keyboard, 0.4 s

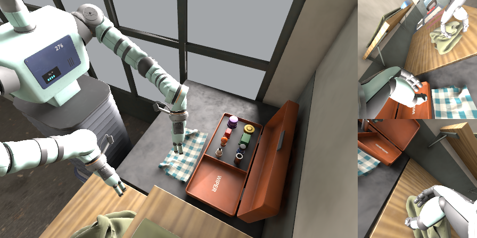R -237 671 253, 0 100 0, 67 0 -75, 36, tips 13 15 104, 18 64 105, 3 64 105. L -25 619 375, 1 100 0, -9 0 100, 16, tips 13 -25 105, 18 -54 105, 3 -54 105. Base. Camera 1527, -3 77 64, 100 3 0

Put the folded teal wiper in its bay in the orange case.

L> d11 f40 w33 e14 z28 thumb 0 7 0 index 0 -8 0 middle 0 -8 0
